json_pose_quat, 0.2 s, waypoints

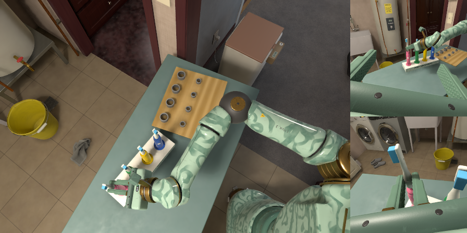R 705 -120 1045, 92 2 -39, 2 -100 0, 14. L 427 233 1208, 60 -79 -7, -78 -57 -28, 110. Base. Camera 487 -94 1781, 7 -35 -93, -99 -11 -3
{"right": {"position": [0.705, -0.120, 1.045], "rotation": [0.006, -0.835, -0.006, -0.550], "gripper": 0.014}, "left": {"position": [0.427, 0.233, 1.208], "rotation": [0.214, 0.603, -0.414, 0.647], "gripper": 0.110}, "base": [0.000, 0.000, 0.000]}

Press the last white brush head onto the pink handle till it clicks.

{"right": {"position": [0.706, -0.120, 1.033], "rotation": [0.006, -0.835, -0.007, -0.549], "gripper": 0.000}}
